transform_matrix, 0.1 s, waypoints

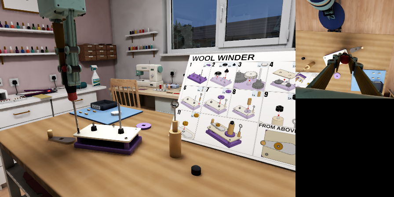R 571 170 221, 0 0 -100, 26 96 0, 31. Base. Camera 208 -296 270, 84 49 -22, 50 -87 -4
matrix: -0.964 0.265 -0.001 0.571 0.265 0.964 0.002 0.170 0.002 0.001 -1.000 0.221; gripper: 0.031
base: 0.000 0.000 0.000

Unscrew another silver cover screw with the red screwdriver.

matrix: -0.810 0.586 -0.001 0.573 0.586 0.810 0.002 0.171 0.002 0.001 -1.000 0.221; gripper: 0.000
base: -0.001 0.000 0.000
